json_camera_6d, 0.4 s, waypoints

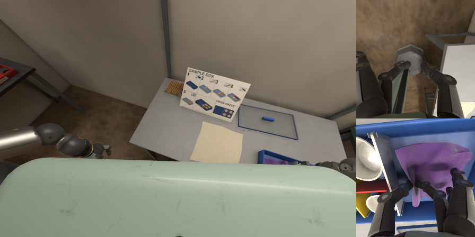R 646 329 706, 0 47 88, -94 -29 15, 0, tips 0 -13 144, 23 79 145, 0 4 145, -23 78 145. L -396 211 659, 1 47 88, 45 -79 42, 20, tips 0 20 145, 23 -101 130, 0 -18 147, -23 -102 129. Base. Camera 824, 0 -48 -88
{"right": {"position": [0.646, 0.329, 0.706], "rotation": [-0.328, 0.832, -0.448, -0.945, -0.289, 0.154], "gripper": 0.000, "thumb": [0.000, -0.013, 0.144], "index": [0.023, 0.079, 0.145], "middle": [0.000, 0.004, 0.145], "ring": [-0.023, 0.078, 0.145]}, "left": {"position": [-0.396, 0.211, 0.659], "rotation": [-0.893, -0.394, 0.218, 0.450, -0.790, 0.415], "gripper": 0.020, "thumb": [0.000, 0.020, 0.145], "index": [0.023, -0.101, 0.130], "middle": [0.000, -0.018, 0.147], "ring": [-0.023, -0.102, 0.129]}, "base": [0.000, 0.000, 0.000]}

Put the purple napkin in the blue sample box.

{"right": {"position": [0.646, 0.330, 0.706], "rotation": [-0.328, 0.832, -0.448, -0.945, -0.289, 0.154], "gripper": 0.013, "thumb": [0.000, -0.017, 0.145], "index": [0.023, 0.100, 0.130], "middle": [0.000, 0.016, 0.146], "ring": [-0.023, 0.097, 0.133]}, "left": {"position": [-0.396, 0.211, 0.659], "rotation": [-0.893, -0.394, 0.219, 0.450, -0.791, 0.415], "gripper": 0.020, "thumb": [0.000, 0.020, 0.145], "index": [0.023, -0.102, 0.130], "middle": [0.000, -0.018, 0.147], "ring": [-0.023, -0.102, 0.129]}, "base": [0.000, 0.000, 0.000]}
